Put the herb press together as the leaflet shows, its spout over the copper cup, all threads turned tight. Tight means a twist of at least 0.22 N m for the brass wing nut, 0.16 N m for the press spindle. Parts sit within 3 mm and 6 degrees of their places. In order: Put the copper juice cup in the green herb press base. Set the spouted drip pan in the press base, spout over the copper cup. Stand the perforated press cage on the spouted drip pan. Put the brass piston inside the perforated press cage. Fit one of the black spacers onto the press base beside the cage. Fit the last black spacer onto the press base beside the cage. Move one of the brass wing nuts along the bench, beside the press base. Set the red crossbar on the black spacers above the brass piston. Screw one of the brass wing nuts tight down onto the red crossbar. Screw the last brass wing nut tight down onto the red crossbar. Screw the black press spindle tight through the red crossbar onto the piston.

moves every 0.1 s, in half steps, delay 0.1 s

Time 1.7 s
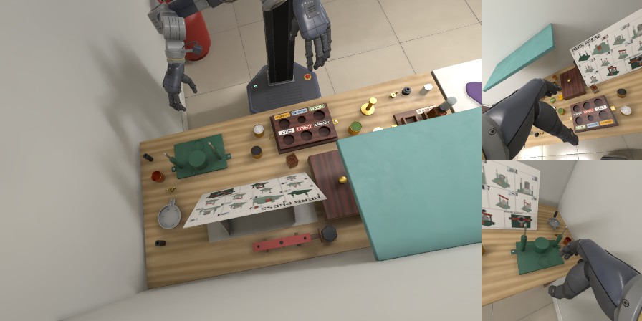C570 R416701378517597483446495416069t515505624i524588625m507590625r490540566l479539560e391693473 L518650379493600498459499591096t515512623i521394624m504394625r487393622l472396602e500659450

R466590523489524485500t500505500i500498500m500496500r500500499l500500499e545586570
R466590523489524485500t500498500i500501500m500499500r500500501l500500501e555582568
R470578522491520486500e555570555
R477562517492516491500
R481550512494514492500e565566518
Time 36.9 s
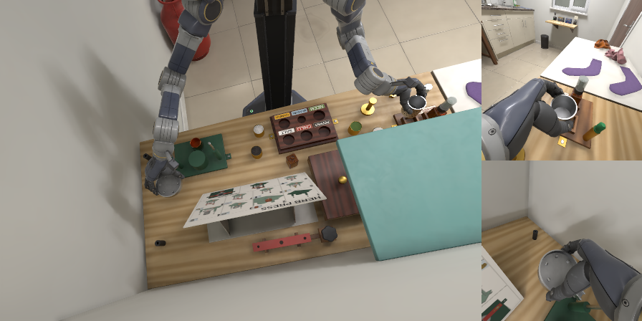C570 R403706306513596477414499450090t515495625i524599625m506599625r490543556l478542551e401695398 L620719368551572453433500426050t516485624i524421625m507419625r490457555l478458551e573710445

R542448585503488500500e495512530
R543452587503486500500e497512530
R543478584501484499500e507522541
R538518580501480499500e522540563
R530554562503480500500e541554580
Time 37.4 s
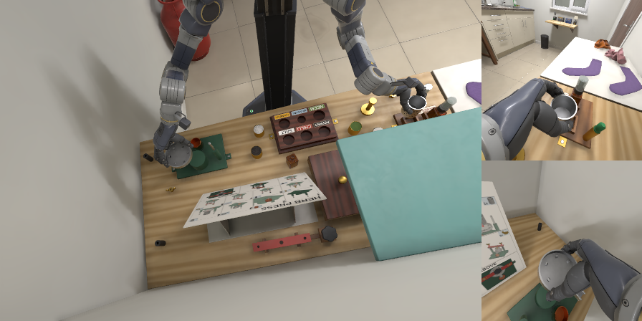C570 R414700328516597479422500438090t515495625i524599625m506599625r490543556l478542551e403701411 L620719368551572453433500426050t516485624i524421625m507419625r490457555l478458551e573710445

R518582534500484500500e560554583
R506588514500488500500
R502576504501490499500
R501556501501492499500
R501536501500496500500
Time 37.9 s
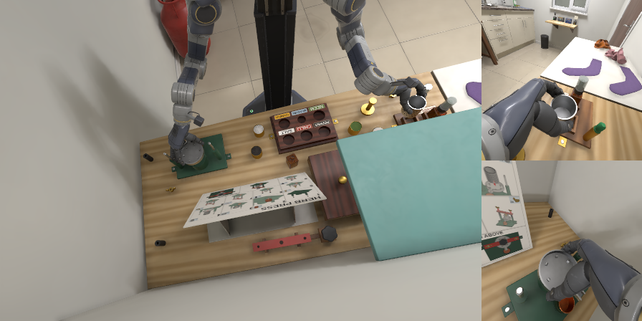C570 R417720333519597482430501429090t515495625i524599625m506599625r490543556l478542551e419712428 L620719368551572453433500426050t516485624i524421625m507419625r490457555l478458551e572710444

R499518501t500533501i498481502m501482499
R500508503
R500504503500498500500
hold
hold
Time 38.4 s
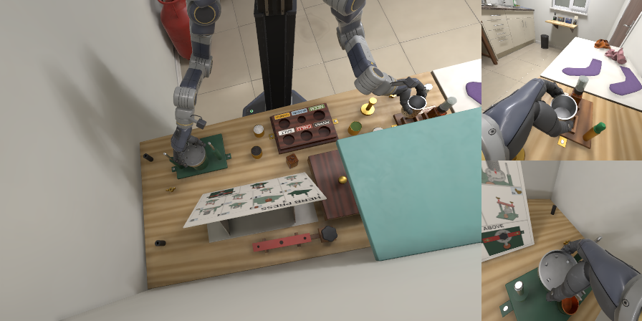C570 R417724333519597482431500428090t515494624i524599625m506599625r490543556l478542551e422713430 L620719368551572453433500426050t516485624i524421625m507419625r490457555l478458551e573710444

hold
R499510501
R499524499
R499528499500500503500e516504509
R499524501e516504509
R499518501
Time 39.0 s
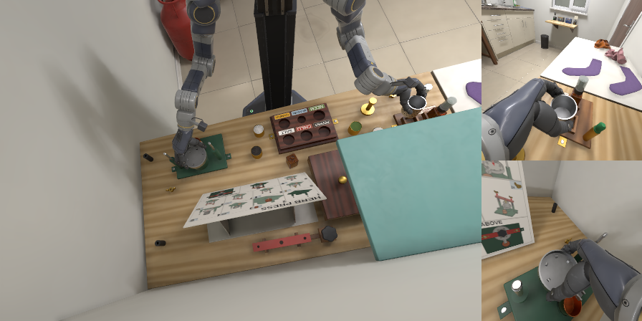C570 R416729332518597482431500428090t515494624i524599625m506599625r490543556l478542551e426715432 L620719368551572453433500426050t516485624i524421625m507419625r490457555l478458551e573710444

R500512503
R500506503
R500504503
hold
hold
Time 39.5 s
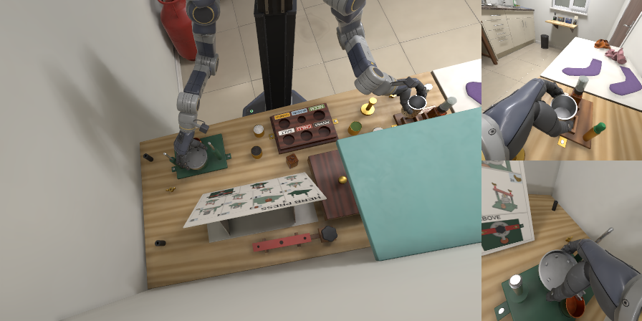C570 R416731332518597482431499428090t515494624i524599625m506599625r490543556l478542551e428715432 L620719368551572453433500426050t516485624i524421625m507419625r490457555l478458551e573710444

hold
Rt496489497i500506499m500510499
Rt496488496i501507498m501513498
Rt495488496i501508498m501513498
Rt498493497i501507498m500508499
Rt500501500i499502499m498501501
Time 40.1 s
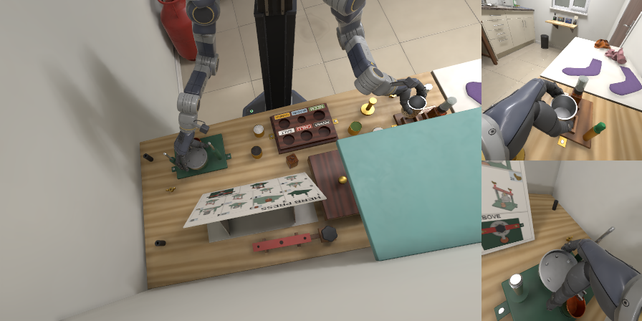C570 R416732332518597482431500428096t510483621i525608623m507612624r490543556l478542551e428715432 L620719368551572453433500426050t516485624i524421625m507419625r490457555l478458551e572710444

Rt501504501i498502499m498498501
Rt501504502i498501500m498497501
Ri498499500
Ri499499500
hold
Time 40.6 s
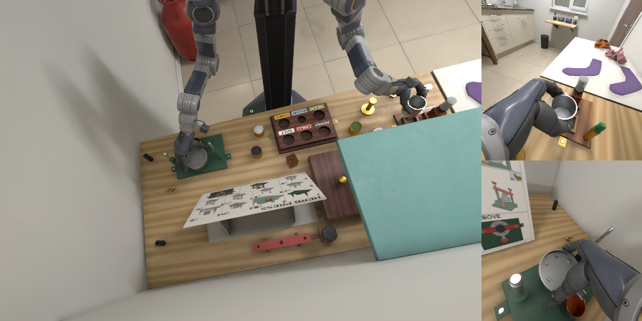C570 R416732332517597482431499428096t511485622i522607624m504610625r490543556l478542551e428715432 L620719368551572453433500426050t516485624i524421625m507419625r490457555l478458551e573710444

Ri500506498
Ri499506498
Rt504506502i502498501m502492500r500497511l501497509
Rt504507503m502491501
Rt503507502m502493500
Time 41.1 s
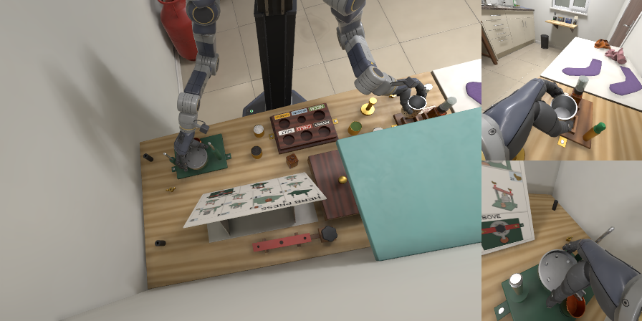C570 R416732332517597482431499428096t514489623i523607624m506604625r490540564l479539558e428715432 L620719368551572453433500426050t516485624i524421625m507419625r490457555l478458551e573710444

Rt501501500m500495500r500500502
Rm500495500
Rt500514504i500494502r500500499l500500499
Rt500528505i499488503m500490501r500500497l501500497
R499500501500502500500t500538504i499484504m500485500
R499500501500508500500i499484504m500484500r500500497l501501497
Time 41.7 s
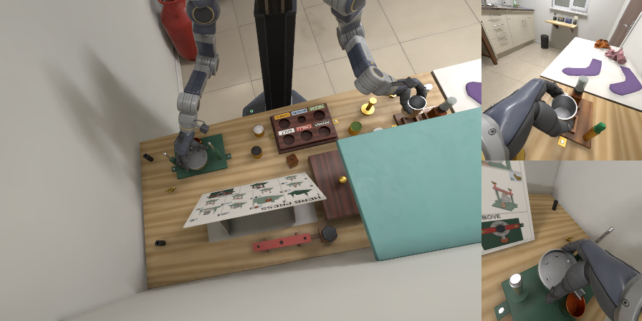C570 R416731333517597482430500428094t515494625i524604625m506601625r490540564l479539558e428715432 L620719368551572453433500426050t516485624i524421625m507419625r490457555l478458551e572710444

R500500500500516500500t501532502m500483500r500500497l501500497
R500502500500518500500t502531502i498482504m500482500l500500498
R499502501500514500500i498483504r500500497l500500498
R499502501500510500500
R499500501500506500500m500484500r500501497l500501498
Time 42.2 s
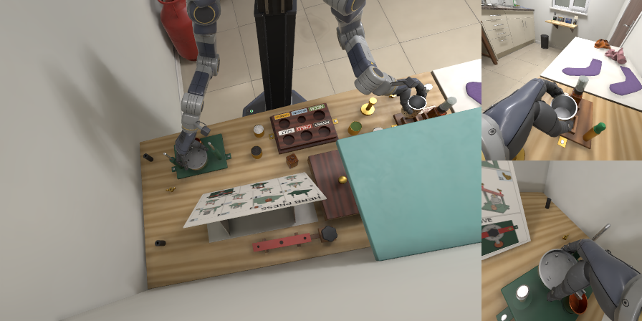C570 R416731332515597480422499437092t514495625i524604625m506600626r490540560l479539554e429716431 L620719368551572453433500426050t516485624i524421625m507419625r490457555l478458551e572710444

R499500501501504499500
hold
Rr500501498l500501499
hold
hold
Rt498491497i501509497m500510499r500501499l500501499
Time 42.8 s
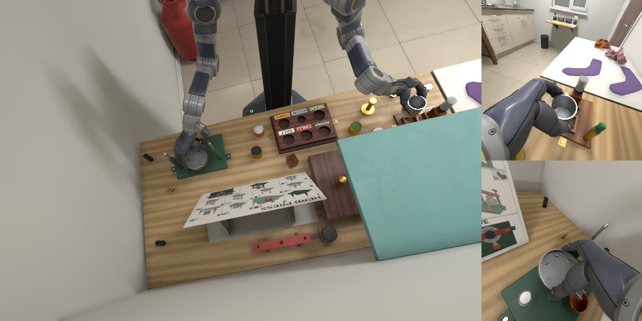C570 R416731332515597480421500439092t514495625i524604625m506600626r490542556l478541552e429715431 L620719368551572453433500426050t516485624i524421625m507419625r490457555l478458551e572710444

Rt497486495m500513498
Rt497482493i502510496m501513498
Rt499492497i500504499m500507499
Rt501502501i498499501m499500501
Rt501506503i497496502m498497501
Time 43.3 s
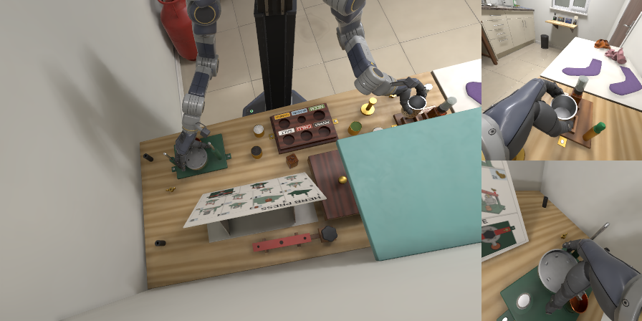C570 R416732332515597480421500439096t511479619i525614621m506614624r490542556l478542551e428715431 L620719368551572453433500426050t516485624i524421625m507419625r490457555l478458551e572710444

R500500503i497497501
Rt500502501m499498500
Ri499500500
hold
hold
R499466501 L465490488500512500500
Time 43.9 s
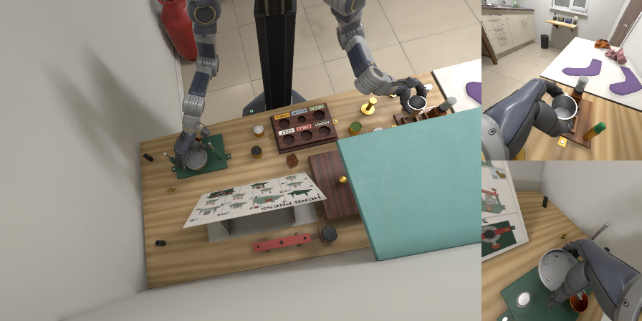C570 R416732332515597480421500439096t512485622i522611622m504610625r490542556l478542551e429715431 L620719368551572453433500426050t516485624i524421625m507419625r490457555l478458551e573710444

R503432503499500499500 L432480471500526500500e518494498
R517418508496500496500 L416476462500532500500e521496492
R535416515491500492500e463486472 L410476460500534500500e512502481
R553418515485498489500e477490477 L410476460500536500500e503508473
R563422511481496486500 L411476458500536500500e495510469
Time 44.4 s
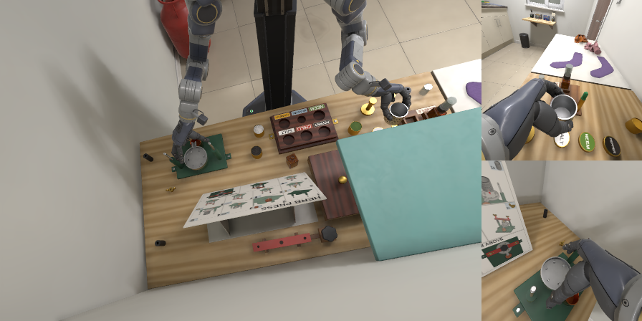C570 R424710334520594474421499439096t512485622i522610622m504610625r490542556l478542551e418712423 L597713357535572440414500449050t516485624i524421625m507419625r490457556l478458551e576710441

R562424491478496480500 L411476458500534500500e485514465
R552426469476496479500 L410478460499534501500e474516463
R543430452473496479500 L408476458499536501500e464518465
R535434446473496479500 L410476457500536500500e453518466
R528444450476498482500 L411476458500536500500
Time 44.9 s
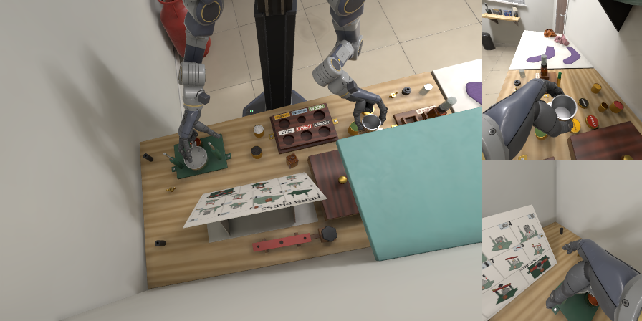C570 R438690324538580454423500436096t512485622i522610622m504610625r490542556l478542551e412707411 L571707345513572432402500480050t516485624i524421625m507419625r490457556l478458551e567715430

R523454459481498486500 L411476458500536500500
R515468471487498488500 L413476460497534500500
R509480481491498492500 L417476461497532500500
R504488493 L427480464500528500500
L442482472500524500500
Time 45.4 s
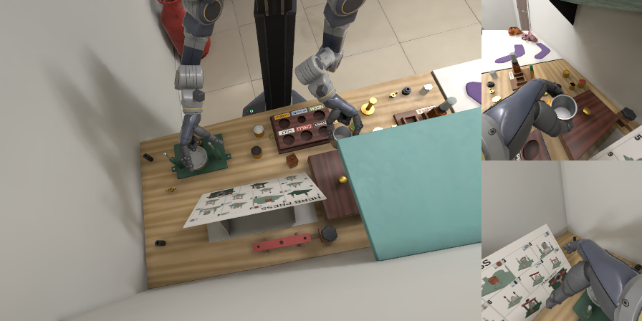C570 R442682316546571447424500435096t512485622i522610622m504610625r490542556l478542551e411705405 L546701333492572431401500511050t516485624i524421625m507419625r490457556l478458551e548717424

L458486481499518501500
R503500503 L474492487499512501500
L488496495
hold
hold
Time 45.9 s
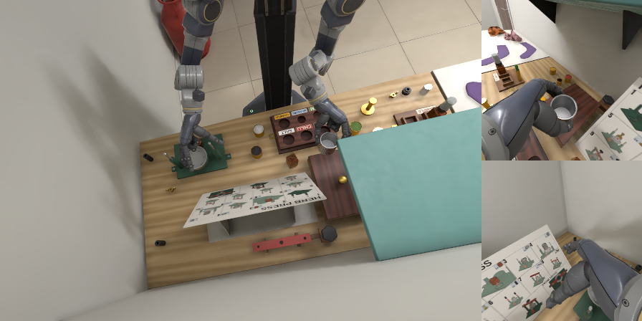C570 R442682316546571447424500435096t512485622i522610622m504610625r490542556l478542551e411705405 L539699329485572432402500521050t516485624i524421625m507419625r490457556l478458551e543717422

B500499499
B498494490
B494485473
B490476456
B487470445
B486467442
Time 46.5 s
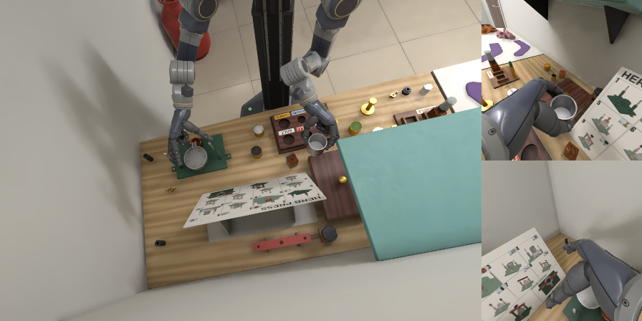C570 R424682326540571442418500443096t512485622i522610622m504610625r490542556l478542551e398705421 L521700329478572434405499531050t516485624i524421625m507419625r490457556l478458551e531717422

B487469445
B489475454
B493484469
B497494487
hold
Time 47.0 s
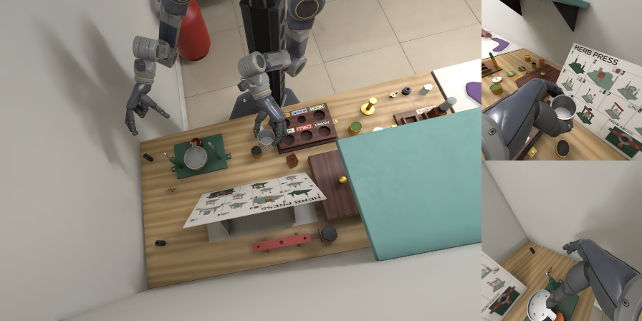C570 R390682349530571436410500457096t512485622i522610622m504610625r490542556l478542551e385705442 L487699336468572438411500546050t516485624i524421625m507419625r490457556l478458551e516717424

hold
hold
L495496506
hold
hold
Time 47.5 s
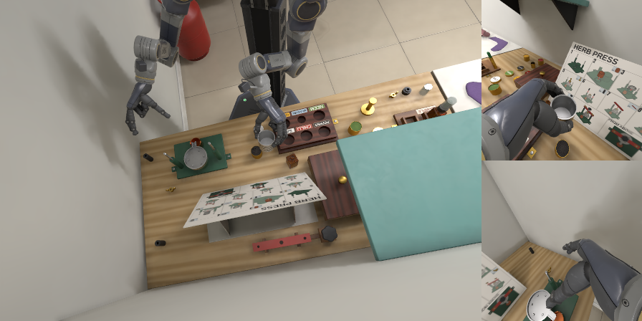C570 R392682348530571436410500457096t512485622i522610622m504610625r490542556l478542551e385705442 L488699335468572438411500546050t516485624i524421625m507419625r490457556l478458551e516717424

hold
hold
L484480488500514500500
L465462476500526500500
L456454471500532500500
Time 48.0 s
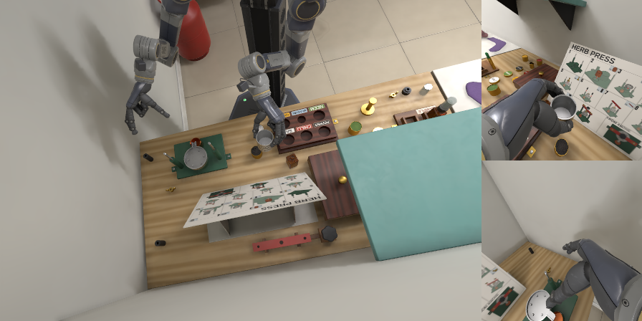C570 R392682348530571436410500457096t512485622i522610622m504610625r490542556l478542551e385705442 L485696333464572441415500552050t515485624i524421625m507419625r490457556l478458551e509716423

L451452467500536500500
L451450467499538501500
L451450467499538501500t504470493m499515496
L451450467500536500500
L451450464499536499500
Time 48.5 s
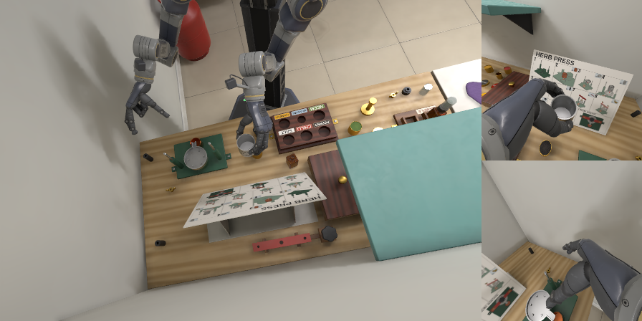C570 R391682348530571436410500457096t512485622i522610622m504610625r490542556l478542551e385705442 L472685325447572455435499576050t516485624i524421625m506419625r490457556l478458551e492710416

L451450464497536500500
L451450467499536501500
L452454470499538501500
L453460471499538501500
L455474478500536500500
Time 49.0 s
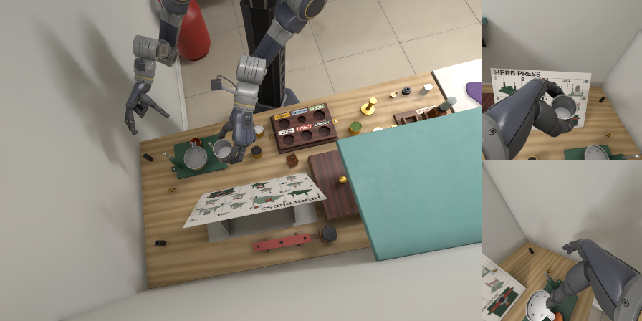C570 R391682348530571436410500457096t512485622i522610622m504610625r490542556l478542551e385705442 L457671316435572476466500594050t517485624i524421625m506420625r490457556l478458551e476697400

L455488487500536500500t501470493
L456504495499536501500
L459518504499536501500
L461534514499536501500
L461548519500536500500e508514509
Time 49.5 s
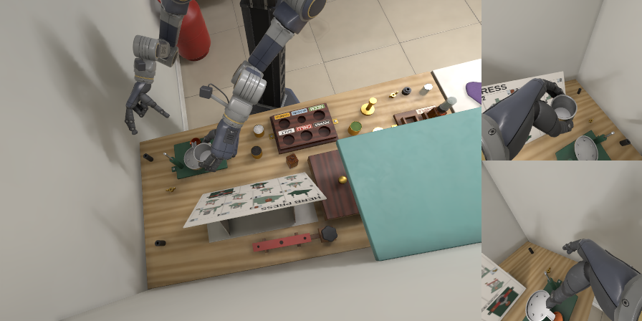C570 R391682348530571436410500457096t512485622i522610622m504610625r490542556l478542551e385705442 L443671314431572503504500600050t516485624i524421625m506420625r490457555l478458551e475692392

L463556523500536500500
L462562528501536501500
L463564529500536503500
L463564529499536501500
L462564528500536500500
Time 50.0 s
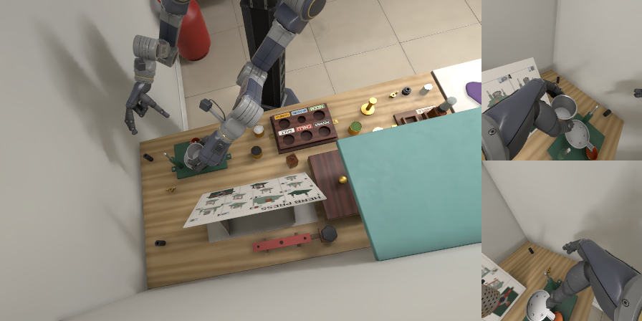C570 R391682348530571436410500457096t512485622i522610622m504610625r490542556l478542551e385705442 L431688321436572527539500592050t516485624i524421625m506420625r490457555l478458551e479697395

L462564528500536500500
L462562528500534500500
L465560527500534500500
L469550526500530500500
L474540520499524501500
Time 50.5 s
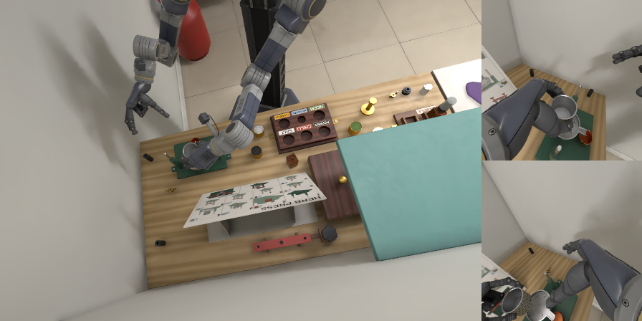C570 R391682348530571436410500457096t512485622i522610622m504610625r490542556l478542551e385705442 L421706330449572547568500574050t516485624i524421625m506420625r490457556l478458551e481698394

L484526512499516501500
L492516509500508500500
L497508506500504500500
L500502503
L501498501
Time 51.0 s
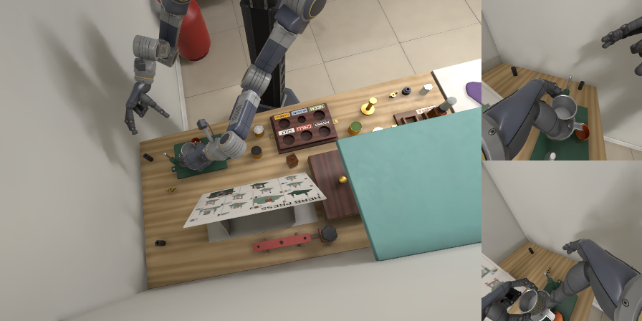C570 R391682348530571436410500457096t512485622i522610622m504610625r490542556l478542551e385705442 L417712332454572553576500566050t516485624i524421625m506420625r490457556l478458551e481698393

hold
L501500501500502500500
hold
hold
hold
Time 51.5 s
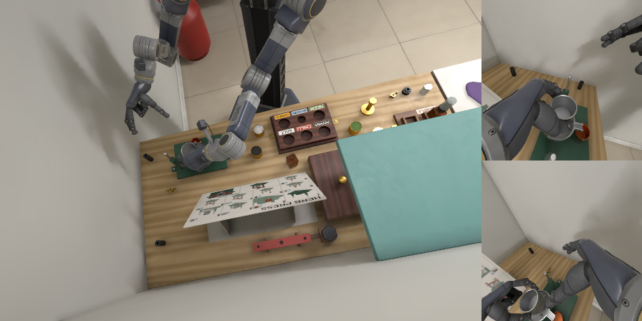C570 R391682348530571436410500457096t512485622i522610622m504610625r490542556l478542551e385705442 L417712332455572553576500565050t516485624i524421625m506420625r490457556l478458551e481698392

Lt501470493
hold
L504496501
hold
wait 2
L504512501497500497500
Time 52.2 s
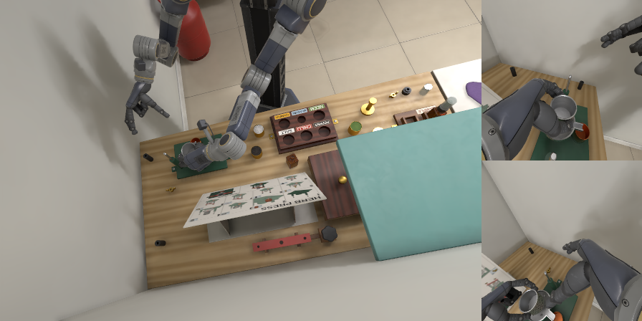C570 R391682348530571436410500457096t512485622i522610622m504610625r490542556l478542551e385705442 L417712332455572553576500565050t515485624i524421625m506419625r490457556l478458551e481698392

L504524501497500495500
L503530500e499500504
L503526500
L501520501499500499500
L501514501
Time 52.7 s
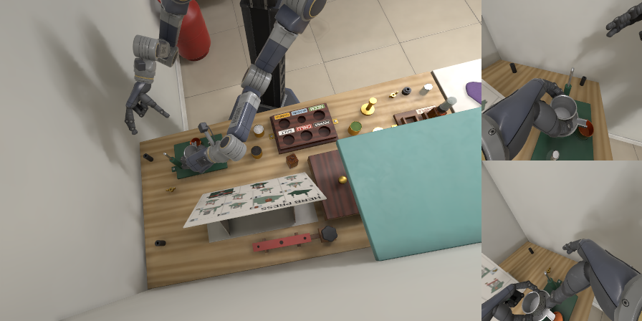C570 R391682348530571436410500457096t512485622i522610622m504610625r490542556l478542551e385705442 L417718332457573552576499565050t515485624i524421625m506419625r490457555l478458551e482698393

L503506503
L503506503
hold
hold
L504504501
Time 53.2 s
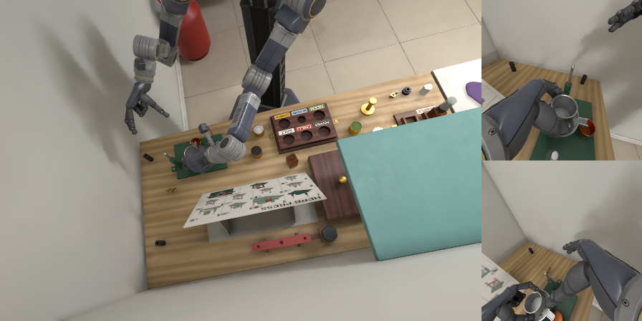C570 R391682348530571436410500457096t512485622i522610622m504610625r490542556l478542551e385705442 L417720332457574552576499565050t517485624i524421626m506420625r490457555l478458551e482699393

hold
hold
L503504503
L502504504t498470493m500514497
hold
L502502504
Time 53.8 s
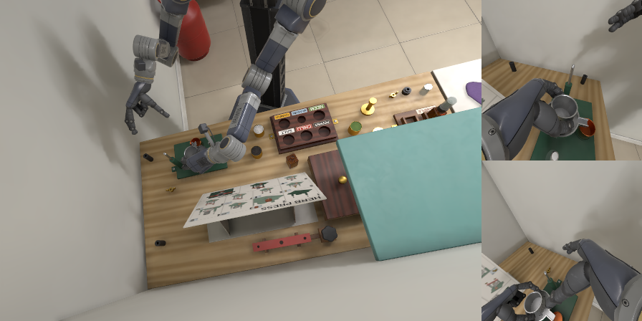C570 R391682348530571436410500457096t512485622i522610622m504610625r490542556l478542551e385705442 L417720332457574552576499565050t517485624i524421626m506420625r490457555l478458551e482699393

hold
hold
L501504501
hold
hold
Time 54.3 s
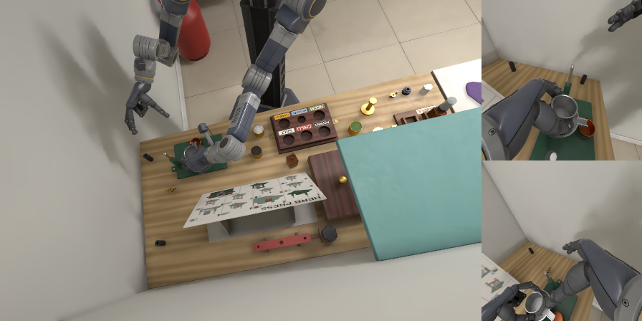C570 R391682348530571436410500457096t512485622i522610622m504610625r490542556l478542551e385705442 L417720332457574552576498565050t517485624i524421626m506420625r490457555l478458551e482699393

Lt498477495i499511498m500511498
Lt499492499i500504499m500504499
Lt500501500i500499500m500499500
Lt500502500i500498500m500498500
Lt500503500i500497500m500497500
Lt500504500i500496500m500496500
Lt499512500i500489500m500489500r500502504l500502504
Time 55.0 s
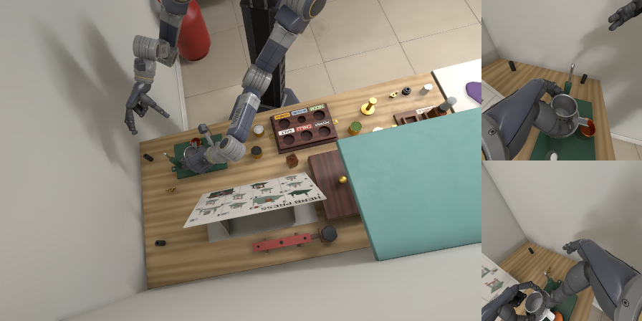C570 R391682348530571436410500457096t512485622i522610622m504610625r490542556l478542551e385705442 L417721332457574552576498565057t517489624i524417625m506416625r490457555l478458551e482699394

Lt499515500i500487500m500486500r500501503l500501503
Lt499511500i500490500m500490500r500502506l501502506
Lt499505500
Ll500500503
Lr500500502l500500502
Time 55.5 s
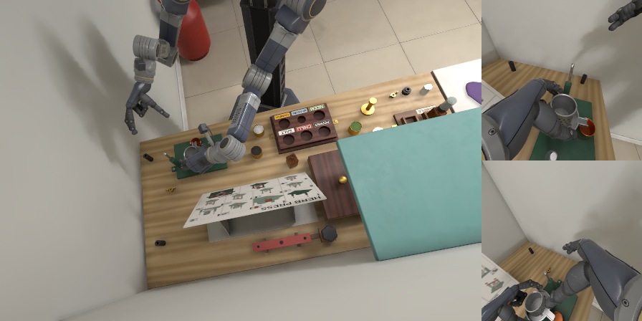C570 R391682348530571436410500457096t512485622i522610622m504610625r490542556l478542551e385705442 L417721332457574552576499565086t516504624i524403626m506403625r490460562l479461557e482699394

Lr500500502l500500502
Lr500500502
Lr500500502
Lt500496500i500503500m501504500
Lt500495500i500504500m501505500
Li500504500m500505500
Lt500496500i500504500m500505500
Lt500496500i500504500m500505500
